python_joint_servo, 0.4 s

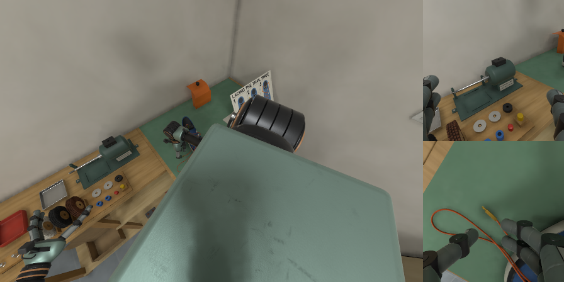R joints 6 15 79 15 -86 67, 445 -348 861, -1 -1 -100, 35 -94 0, 27, tips 0 -27 146, 12 17 147, -12 17 147. L joints 5 12 87 86 -53 -1, 589 134 1075, 62 -76 -19, -78 -59 -20, 126, tips 0 75 145, 12 -74 147, -12 -74 147. Torso joints 901. Base. Head -62 57. Camera 86 -62 1649, 25 -48 -84, -89 -46 0
right.servo_j([0.109, 0.270, 1.386, 0.262, -1.508, 1.164])
right.gripper.move(0.027)
right.move_thumb(0.000, -0.027, 0.146)
right.move_index(0.012, 0.017, 0.147)
right.move_middle(-0.012, 0.017, 0.147)
left.servo_j([0.082, 0.206, 1.520, 1.509, -0.922, -0.021])
left.gripper.move(0.126)
left.move_thumb(0.000, 0.075, 0.145)
left.move_index(0.012, -0.074, 0.147)
left.move_middle(-0.012, -0.074, 0.147)
torso.move(0.901)
base.move(0.000, 0.000, 0.000)
head.move(-1.089, 0.998)

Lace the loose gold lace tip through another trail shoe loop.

right.servo_j([0.096, 0.285, 1.397, 0.285, -1.496, 1.354])
right.gripper.move(0.016)
right.move_thumb(0.000, -0.018, 0.145)
right.move_index(0.012, 0.013, 0.146)
right.move_middle(-0.012, 0.014, 0.146)
head.move(-1.087, 0.999)
